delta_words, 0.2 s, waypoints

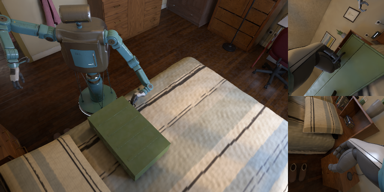R -806 1046 867, 0 100 7, 1 7 -100, 36, tips 15 21 124, 21 72 125, 4 72 125. L -5 1288 909, -44 55 -71, 42 82 38, 0, tips 15 -42 122, 23 -55 126, 4 -54 126. Base. Camera 1409, 6 79 61, 100 -7 0

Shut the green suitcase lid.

R right 0 open 1t500499501i500500500m500500500 L right 1 down 2 away 2 tipaway 0 open 2t500504501i501499499m500500499 B500500500
